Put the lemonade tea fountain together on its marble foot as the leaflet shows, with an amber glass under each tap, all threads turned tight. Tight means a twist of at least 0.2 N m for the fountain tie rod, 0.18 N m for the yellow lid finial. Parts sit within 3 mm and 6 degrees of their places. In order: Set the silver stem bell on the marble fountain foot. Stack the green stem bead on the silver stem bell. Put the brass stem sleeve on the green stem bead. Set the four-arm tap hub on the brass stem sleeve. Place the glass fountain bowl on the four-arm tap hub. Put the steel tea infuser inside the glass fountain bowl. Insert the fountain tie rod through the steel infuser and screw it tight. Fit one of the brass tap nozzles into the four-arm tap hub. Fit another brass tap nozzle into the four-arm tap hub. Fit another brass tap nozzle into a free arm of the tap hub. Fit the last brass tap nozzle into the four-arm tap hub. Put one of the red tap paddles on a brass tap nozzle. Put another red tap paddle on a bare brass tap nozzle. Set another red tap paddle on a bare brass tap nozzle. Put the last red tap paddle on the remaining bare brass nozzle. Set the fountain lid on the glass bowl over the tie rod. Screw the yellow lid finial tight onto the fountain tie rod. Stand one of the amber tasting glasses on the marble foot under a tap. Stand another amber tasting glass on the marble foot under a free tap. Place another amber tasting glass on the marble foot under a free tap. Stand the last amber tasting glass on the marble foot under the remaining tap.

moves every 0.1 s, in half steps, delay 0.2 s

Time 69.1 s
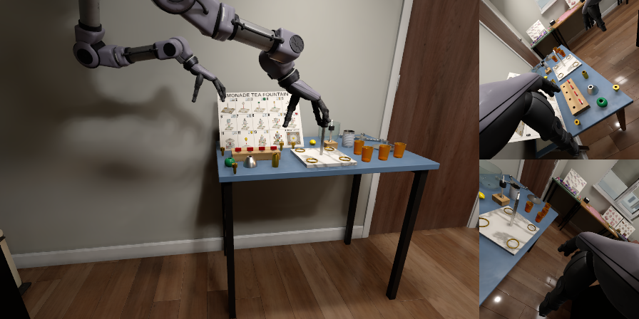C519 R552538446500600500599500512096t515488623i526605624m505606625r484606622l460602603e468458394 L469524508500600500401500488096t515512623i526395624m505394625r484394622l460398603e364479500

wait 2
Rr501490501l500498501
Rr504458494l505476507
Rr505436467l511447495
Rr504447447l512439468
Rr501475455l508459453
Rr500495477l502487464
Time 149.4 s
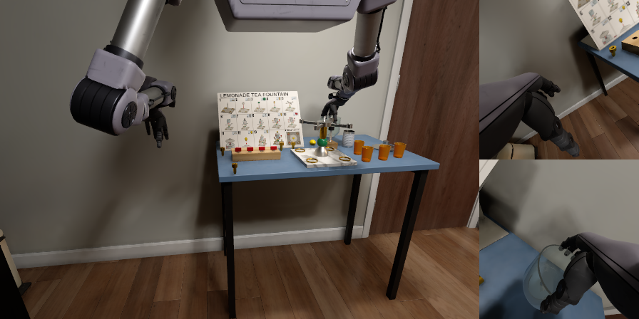C519 R620558577499599511483489598096t514491623i526609622m505608625r484604622l461600604e605502472 L427558475500600500514500401096t515512623i526395624m505394625r484394622l460398603e438513370

R485388466500462500500
R483396460500462503500t501531502i498474506m500481502
R480404454500460503500
R478418445498460501500
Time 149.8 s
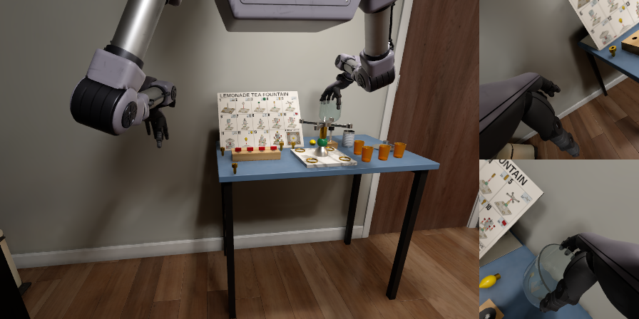C519 R616534570497599510457490589096t516492623i527612621m505610624r484605621l461600604e618500465 L427558475500600500514500401096t515512623i526395624m505394625r484394622l460398603e438513370

R474434436498462501500
R468448423498460501500t499530501i498472506
R465462413498460501500
R461476405498460501500
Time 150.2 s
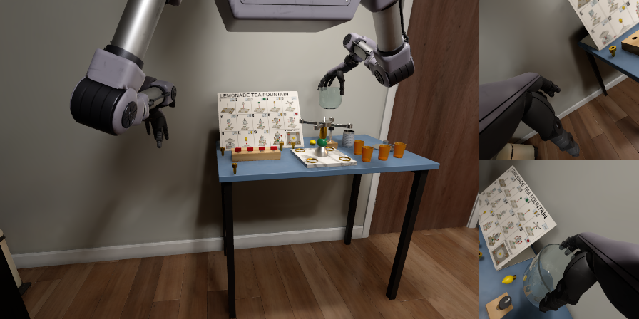C519 R612520560494599508436490577096t516492623i527612621m505610624r484605621l461600604e626497461 L427558475500600500514500401096t515512623i526395624m505394625r484394622l460398603e438513370

R457490401500462503500
R456496399500462503500
R455498395497462503500
R456498396497462503500
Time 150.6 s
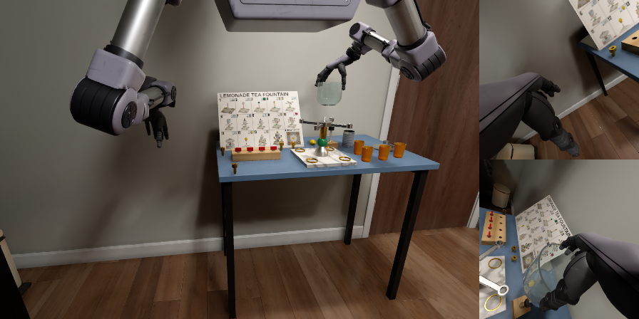C519 R604514541493600507418490556096t516492624i527612621m505611624r484605621l461600604e640492449 L427558475500600500514500401096t515512623i526395624m505394625r484394622l460398603e438513370

R456498396498464501500t498529501i498472506m500479502r501492502
R459498399498464501500
R463500411498468501500
R471506433500476503500
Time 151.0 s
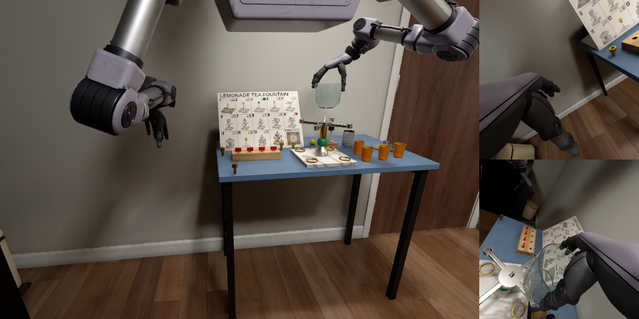C519 R594514519492600504406491532096t516492624i527612621m505611624r484605621l461600604e654477437 L427558475500600500514500401096t515512623i526395624m505394625r484394622l460398603e438513370

R484518461498486501500t498528501i498471506
R493518485
R496510498
hold
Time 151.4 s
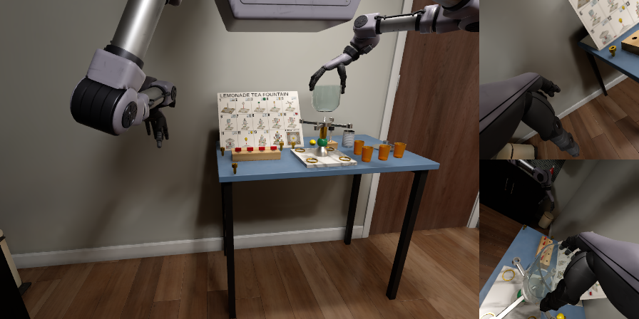C519 R589517504491600502401491515096t515492624i527612621m505611624r484605622l461600604e660463434 L428558475500600500514500401096t515512623i526395624m505394625r484394622l460398603e438513370

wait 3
Rt498527501i498470506
hold
hold
R503500500
R504504502
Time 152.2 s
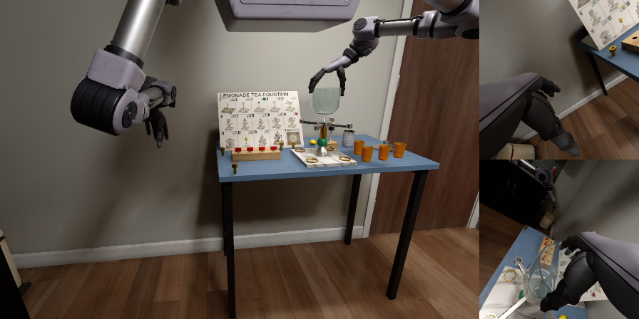C519 R588518504491600501401491514096t515492623i527612621m505611624r484605622l461600604e659466433 L427558475500600500514500401096t515512623i526395624m505394625r484394622l460398603e438513370

R507508502
R507508502500500497500
R506508501
R503508500
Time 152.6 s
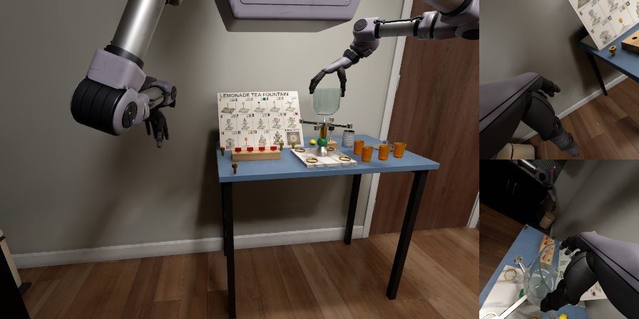C519 R589519504491600501402491515096t515492623i527612621m505611624r484605622l461600604e659467433 L427558475500600500514500401096t515512623i526395624m505394625r484394622l460398603e438513370

R501510502
R501510502
R500510500
R502510499
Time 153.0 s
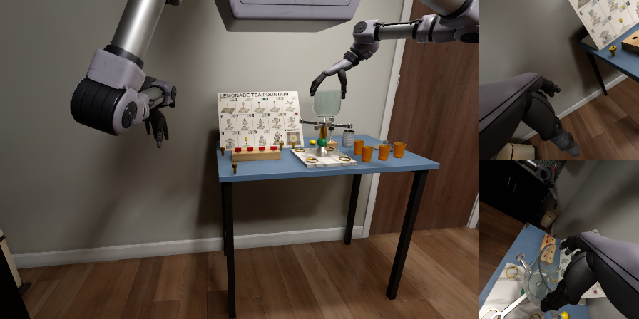C519 R590521504492600501401492514096t515492623i527612621m505611624r484605622l461600604e658470433 L427558475500600500514500401096t515512623i526395624m505394625r484394622l460398603e438513370

R502512499
R501512502t500526501i497469506m500478502r501491502
R501510502
R500510500
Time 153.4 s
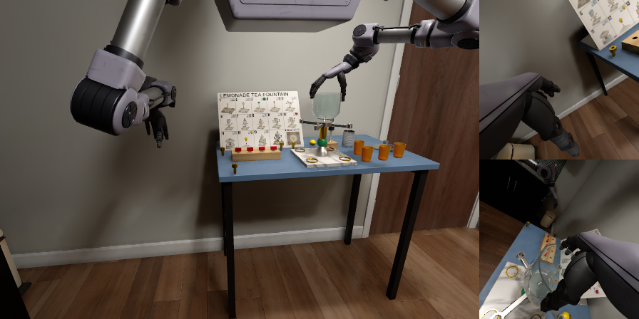C519 R590524504492600502401491514096t514492623i527612621m505611624r484605622l461600604e657473432 L427558475500600500514500401096t515512623i526395624m505394625r484394622l460398603e438513370

R502510499
R502508499
R502504499
hold
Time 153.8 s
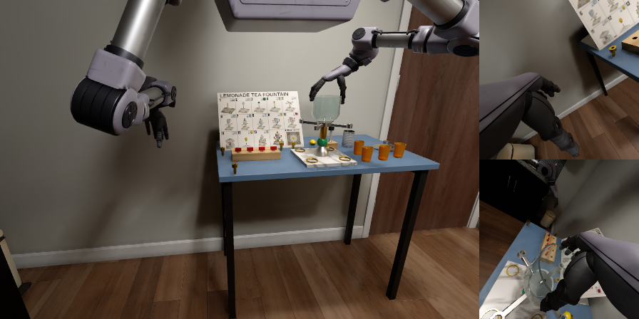C519 R590527504492600502401491514096t515492623i527612621m505611624r484605622l461600604e655478431 L427558475500600500514500401096t515512623i526395624m505394625r484394622l460398603e438513370

hold
R500502500t499516502i498481505m500487502r501495501l500500501
Rt500503501i500497502m500498501r500499500
Rt500499500i500501500m500501500r500501500l500500499
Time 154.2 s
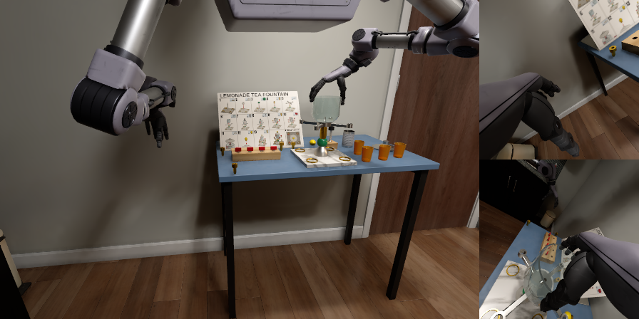C519 R590527504491600502401491514096t515492623i527612621m505611624r484605622l461600604e655478430 L427558475500600500514500401096t515512623i526395624m505394625r484394622l460398603e438513370

Rm500500499l500501499
Rt500501500i500498500m500500499r500501500
Rt500501501i500499500m500500499l499503499
Rt500499500i500502497m500504497r500504498l499504498
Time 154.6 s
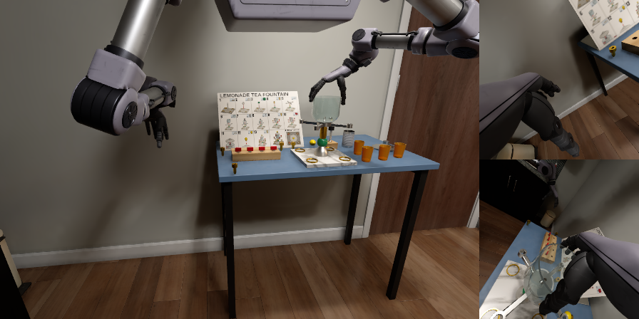C519 R590527504492600502401492514096t515489623i527615620m505613624r484607621l461600603e654478431 L427558475500600500514500401096t515512623i526395624m505394625r484394622l460398603e438513370

Rt500493497i501507494m500507494r499507496l498509494
R500500500t500486493i501511491m500509492r499508495l498510493
Ri501508493m500505495r499507496l498508494
Rt500493496i500503498m500501499l499505496
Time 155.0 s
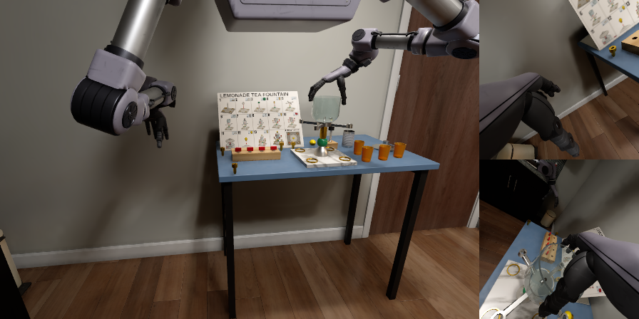C519 R590527504492600501401492514096t515485622i527618616m505617619r483612619l459607600e654479431 L427558475500600500514500401096t515512623i526395624m505394625r484394622l460398603e438513370

R500498500t500500499i500498502m500497502
R500488500i500497503m500497503l500501499
R503474503i500497503m500497502l500499500
R508466506500502500500t500499500i500497503l500499501
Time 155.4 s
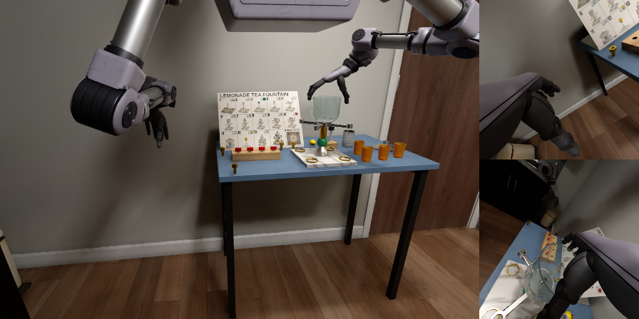C519 R590527504492600501401492514096t515477617i528623612m505619617r483617616l458614595e654478431 L427558475500600500514500401096t515512623i526395624m505394625r484394622l460398603e438513370

R513464513500504500500i500497503
R526466525499510498500i500497502
R540468542499514498500i500497502
R558474558499520498500i500497502
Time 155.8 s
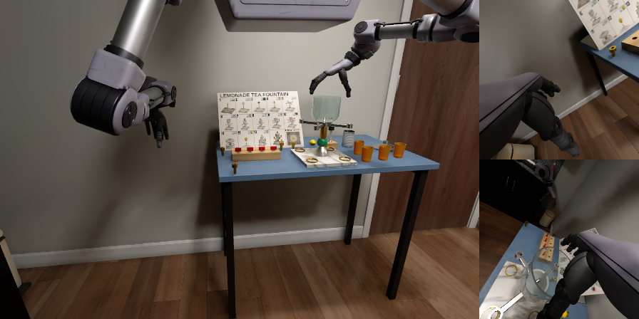C519 R592520506492600502402492516096t515477617i528620616m505617618r483617616l458612596e658468433 L427558475500600500514500401096t515512623i526395624m505394625r484394622l460398603e438513370

R569482568499524498500
R574494574500526497500
R574508574500528497500
R569530568499530496500
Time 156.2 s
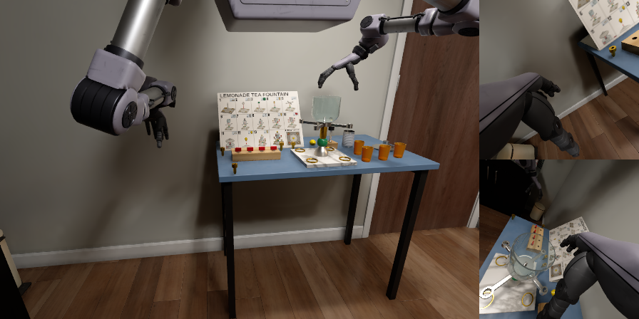C519 R605515519494600502405494531096t515477617i527617618m505617618r483617616l458612596e659464436 L427558475500600500514500401096t515512623i526395624m505394625r484394622l460398603e438513370

R563550565499530496500
R555570558499528496500
R549582550499526496500
R544590544499526496500
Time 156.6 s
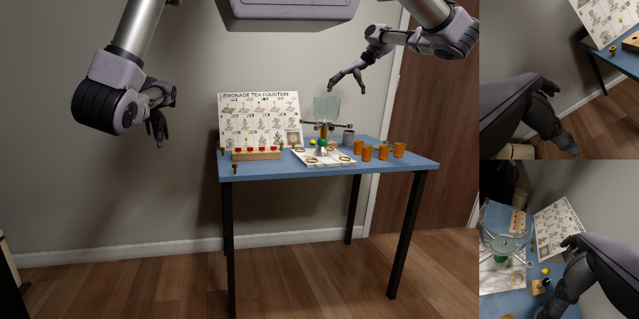C519 R619522533496600502414495550096t515477617i527616618m505617618r483617616l458612596e652479441 L427558475500600500514500401096t515512623i526395624m505394625r484394622l460398603e438513370

R543590543499526496500
R544590544499526496500
R544592544499526496500
R543590543499526496500
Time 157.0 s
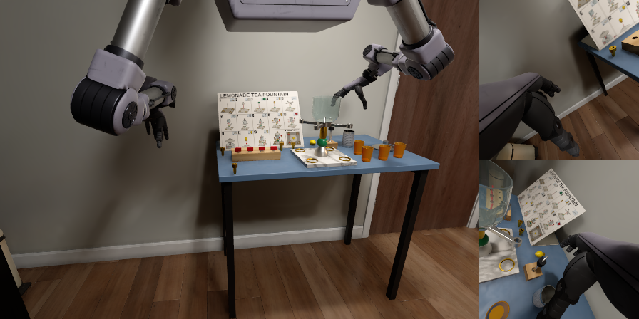C519 R628540542497600501425498566096t515477617i527616618m505617618r483617616l458612596e641492447 L427558475500600500514500401096t515512623i526395624m505394625r484394622l460398603e438513370

R537582539501524494500
R528564531501518494500
R519546520500512497500
R510524510
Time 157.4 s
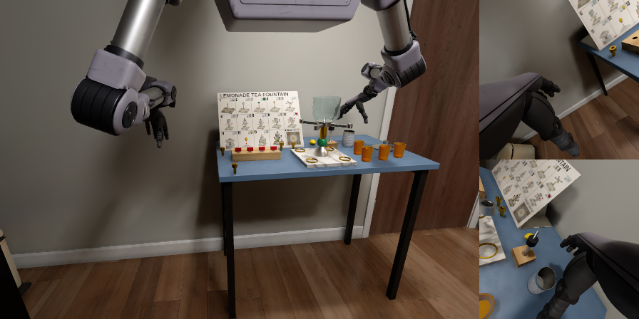C519 R637557550499600500437499578096t515477617i527616618m505617618r483617616l458612596e630498457 L427558475500600500514500401096t515512623i526395624m505394625r484394622l460398603e438513370

R505508503500502497500
R501502502
hold
hold
